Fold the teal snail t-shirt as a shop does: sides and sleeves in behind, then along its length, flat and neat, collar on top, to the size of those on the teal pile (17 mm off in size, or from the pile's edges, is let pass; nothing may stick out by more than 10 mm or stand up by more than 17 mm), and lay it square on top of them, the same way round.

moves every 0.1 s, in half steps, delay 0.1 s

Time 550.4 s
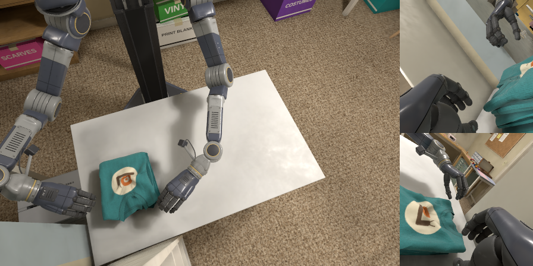C568 R414696269528596494593471479040t515519624i521574625m504574625r488575622l473577610e371682345 L475711269453571447547571553025t515473624i521433625m504432625r488433621l473430609e523690384

R498512489495500482500
R501514490496500483500
R502514492496502483500
R502514492495502482500
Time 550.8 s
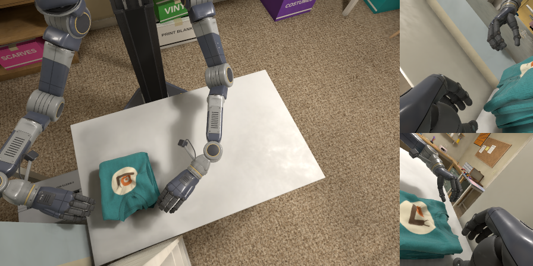C568 R414699266541591492589459479040t515519624i521574625m504574625r488575622l473577610e372684345 L475711269453571447547571553025t515473624i521433625m504432625r488433621l473430609e523690384

R500516493495502482500
R501518494495502484500
R504518495495502484500
R504518495495502484500
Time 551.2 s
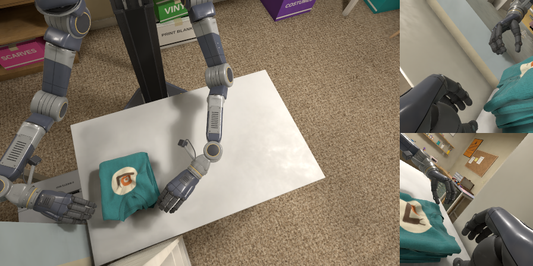C568 R414703263552584488582446480040t515519624i521574625m504574625r488575622l473577610e374686346 L475711269453571447547571553025t515473624i521433625m504432625r488433621l473430609e523690384

R502518496496502486500
R503516498497502488500
R506516498497500488500
R507518500498500489500
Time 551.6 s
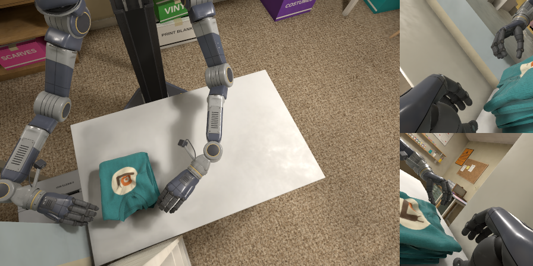C568 R415707262561578485575437480040t515519624i521574625m504574625r488575622l473577610e376687346 L475711269453571447547571553025t515473624i521433625m504432625r488433621l473430609e523690384

R508516502496502491500
R508514504497502492500
R507512503498500494500
R507510503498500494500
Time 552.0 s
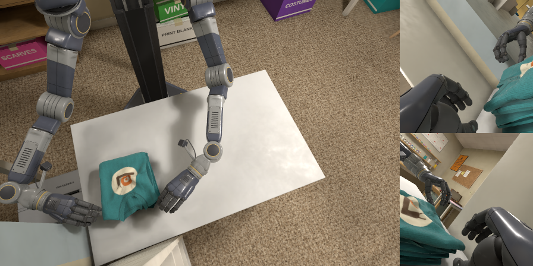C568 R417711262566573483570431481040t515519624i521574625m504574625r488575622l473577610e377688347 L475711269453571447547571553025t515473624i521433625m504432625r488433621l473430609e523690384

R505506504
R502504503499500498500
R502500503
hold
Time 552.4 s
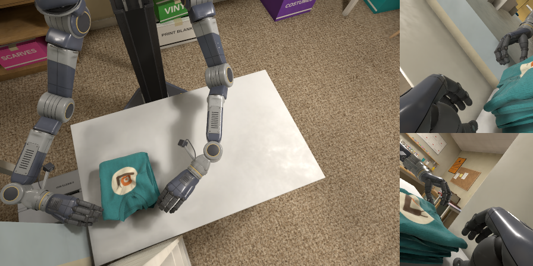C568 R417712262568571482568429481040t515519624i521574625m504574625r488575622l473577610e378688346 L475711269453571447547571553025t515473624i521433625m504432625r488433621l473430609e523690384

hold
R502498503
R505498504m500499500r500499500
R508498504t500501500i500499500
R509498503l500499500
R511498502
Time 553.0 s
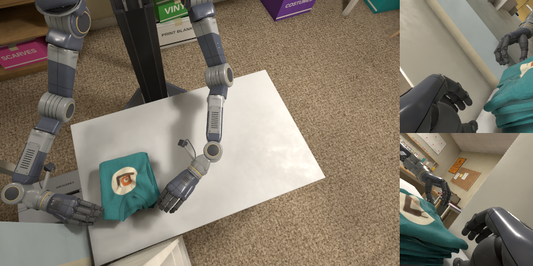C568 R418712262568571482568429482039t515520624i521574625m504574625r488574622l473577610e379689347 L475711269453571447547571553025t515473624i521433625m504432625r488433621l473430609e523690384

R514496503r500499500
R515496504
R515498504l500499500
R515500504t500505500i500497500m500498500
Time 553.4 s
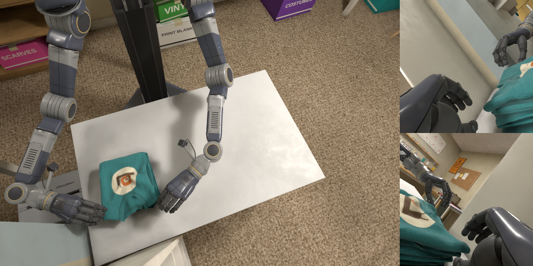C568 R421712262568571482568429482038t515520624i521573625m504573625r488573622l472576610e380690347 L475711269453571447547571553025t515473624i521433625m504432625r488433621l473430609e523690384

R517498503t500501500i500499500m500499500r500499500
R517498503t500504500i500498500m500498500
R514498503t500499500i500501500l500499500
R511498502i500501500
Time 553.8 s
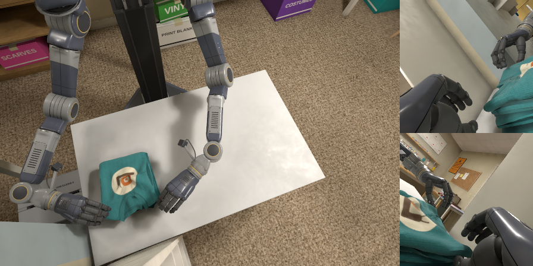C568 R424712262568571482568429482034t515523624i521572625m504572625r488573622l472575610e381691348 L475711269453571447547571553025t515473624i521433625m504432625r488433621l473430609e523690384

R509498503t500499500i500499500
R508498504i500499500
Rt500502500i500497500m500498500r500498500l500498500
Rt500505499r500493500l500493500
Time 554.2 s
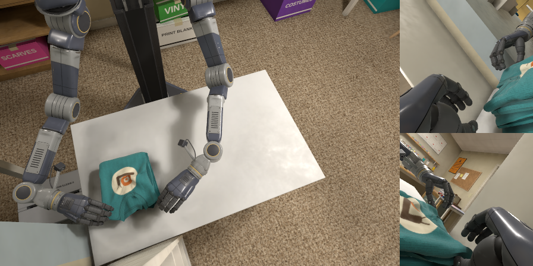C568 R426713262568571482568429482034t515522624i521571625m504571625r488572622l472574610e382692348 L475711269453571447547571553025t515473624i521433625m504432625r488433621l473430609e523690384

R501500504t500503500i500497500m500497500r500497500l500498500
R498502504t500505499i500497499m500498499r500494500l500494500
R498502504t501512498i500493499m500496499
R498500504t500501500i500499500m500499500
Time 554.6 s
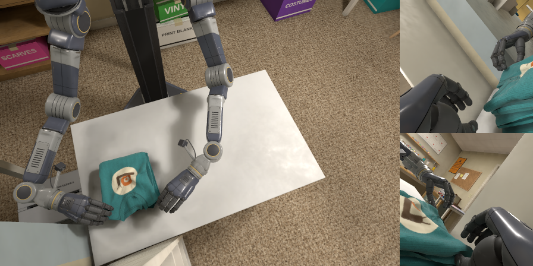C568 R426713262568571482568429482027t515526624i521568625m504568625r488567622l472570610e382692348 L475711269453571447547571553025t515473624i521433625m504432625r488433621l473430609e523690384

R498500504t501507498i500496499m500497499r500497500l500497500
R498500504t499497502i500500501m500498501r499500500l500500499
R498500504t500505499i500497500m500499500r500498500l500498500
Rt501515495i500492498m500496499r500498500l500498500
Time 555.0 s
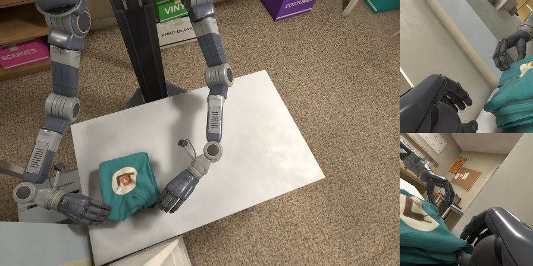C568 R425714262568571482568429481017t516533623i521564624m504565625r488563622l472565609e382692348 L475711269453571447547571553025t515473624i521433625m504432625r488433621l473430609e523690384

R499500503t503529488i499484495m500492497r500496500l500496500
R498502504i499486495m500492497
Rm500494498r500497500
R498500504t502517492i500487495m500495499l501498500
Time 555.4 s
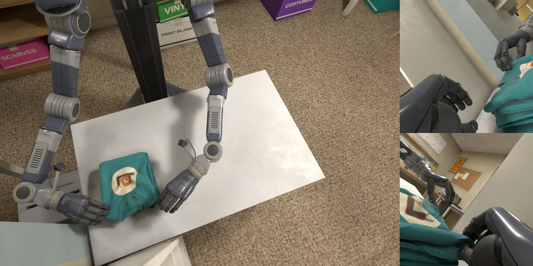C568 R425714263568571482568429482000t516544620i520559624m504560623r487560622l472562609e382692348 L475711269453571447547571553025t515473624i521433625m504432625r488433621l473430609e523690384

R498502504i500486495m500495499r500498500l501497500
Rt502518492m500494499r500498500
R499500503t502519491i499485495m500494498r500498500l500498500
Ri499484495m500494498r500498500l500498500
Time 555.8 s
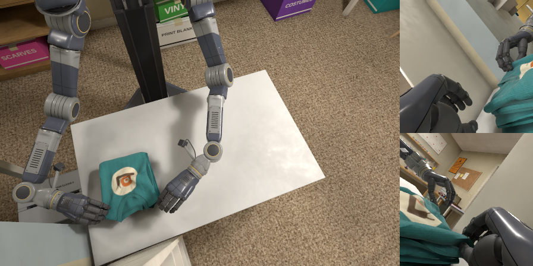C568 R424715263568571482568429482000t516545620i521560624m504559624r487558622l473559609e381692348 L475711269453571447547571553025t515473624i521433625m504432625r488433621l473430609e523690384

Rt502520490i499483494m500493497r500498500l500498500
Rr500498500l500498500
Ri499483493r500498500l500498500
Rt502521489i499482493
R502498503
R503498505r500499500
Rm501493498
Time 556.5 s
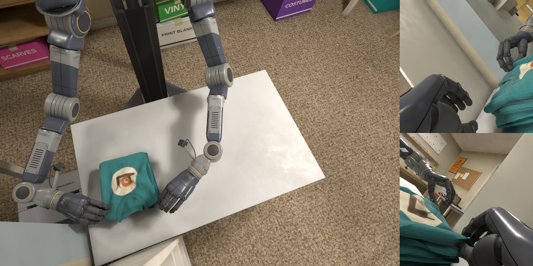C568 R424715263568571482568429482000t517545621i522559625m504557624r487554622l473555609e381692348 L475711269453571447547571553025t515473624i521433625m504432625r488433621l473430609e523690384

R506498506
R508498504t502522489
R509498506m500493497r500499500l500499500
R509498506
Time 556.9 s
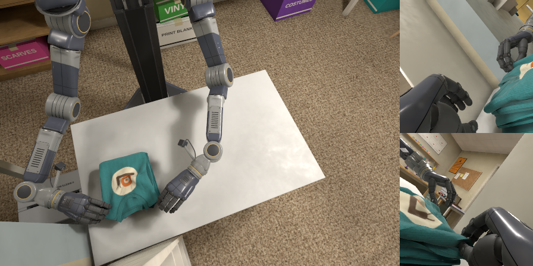C568 R425715263568571482568429481000t517545621i522559625m504557624r487553622l473555609e382692349 L475711269453571447547571553025t515473624i521433625m504432625r488433621l473430609e523690384

R509498506t502522489i497481493
R509496506m501493497
R511498505l500499500
R511498505t503523488i500480492m501493497r500499500
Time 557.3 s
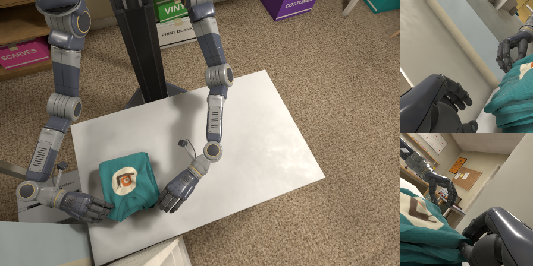C568 R427715264568571482568429482000t516545621i520559626m504556624r487552622l472554609e382694350 L475711269453571447547571553025t515473624i521433625m504432625r488433621l473430609e523690384

R509498506e497500502
R509498506
R509498506
hold
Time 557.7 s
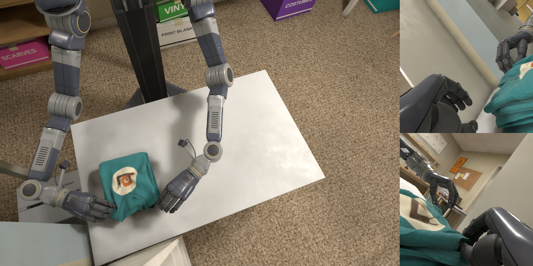C568 R428715265568571482568429481000t517545621i521559626m504556624r487552622l472554609e382694351 L475711269453571447547571553025t515473624i521433625m504432625r488433621l473430609e523690384

R505498504
R505498504
hold
R502498503
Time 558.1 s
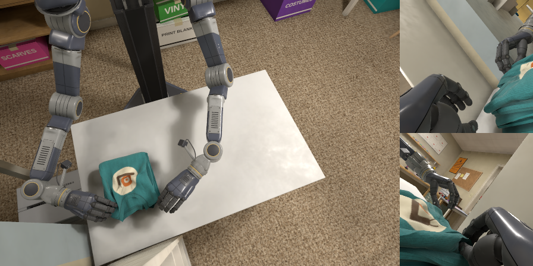C568 R429715265568571482568429481000t517545621i521559626m504556624r487551622l472554609e383695351 L475711269453571447547571553025t515473624i521433625m504432625r488433621l473430609e523690384

hold
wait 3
L501492504
L502484506t500502500i500498500m500499500r500498500l500498500
L503478508
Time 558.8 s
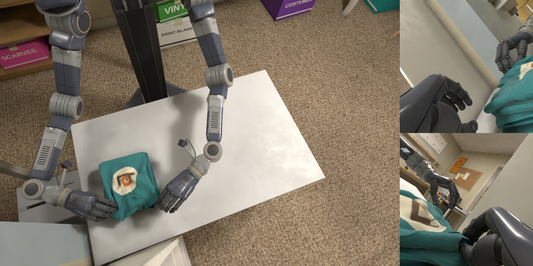C568 R430715265568571482568429482000t517545621i521559626m504556624r487551622l472554609e383695351 L475711269453571448547571553025t515473624i521433625m504432625r488433621l473430609e523690384

L503476508t500503500i500497500m500498500r500497500l500497500
L503472508e517492501
L504470509t501503500i500498500m500497500r500498500l500498500e520490501
L502474511
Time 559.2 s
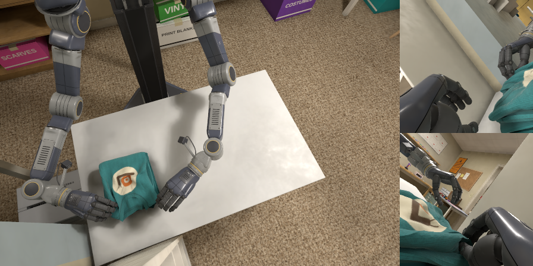C568 R430715265568571482568429482000t517545621i521559626m504556624r487551622l472554609e383695351 L476706270453571447547571553030t514476624i521430625m504431625r488430621l473428609e526689385

L501478512t500503500i500498500m500497500r500498500l500498500
L498484511t500502500r500498500l500498500
L496490512500498500500t500503500i500497500m500498500r500497500l500497500
L497492514t500502500
